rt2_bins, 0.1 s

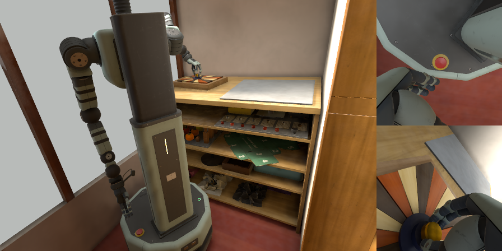R 384 -548 879, -1 -2 -100, -89 -45 1, 21, tips 12 22 104, 20 55 105, 6 57 105, -8 36 47. L -78 201 419, -92 0 -39, -39 -1 92, 81, tips 13 10 103, 18 -89 104, 3 -90 105, -11 -90 102. Base. Camera -874 279 1144, 80 -45 -40, -53 -84 -10

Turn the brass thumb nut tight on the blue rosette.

0 128 128 128 127 126 88 235 129 128 129 128 129 129 128 128 128 128 128 128 128 128 128 128 128 128 0 128 128 128 128 128 128 128 128 128 128 128 128 128 128 128
